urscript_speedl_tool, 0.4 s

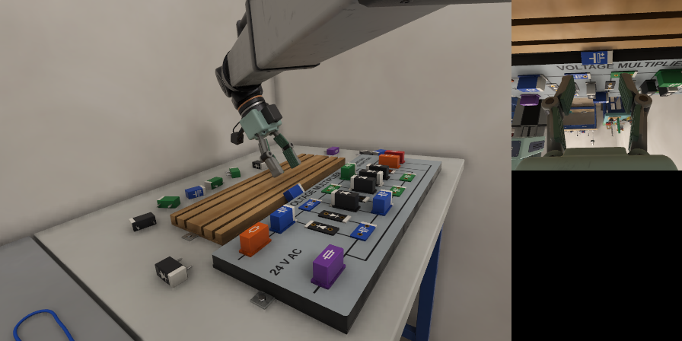R 49 178 591, 41 85 -33, 63 -1 77, 57. Base. Camera 256, -3 30 95, 100 9 0

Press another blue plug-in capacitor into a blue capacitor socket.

speedl(in_tool([0.023, 0.002, 0.092, 0.02, 0.02, -0.01]), a=5)
rq_move(104)
set_base([0.000, 0.000, 0.000])
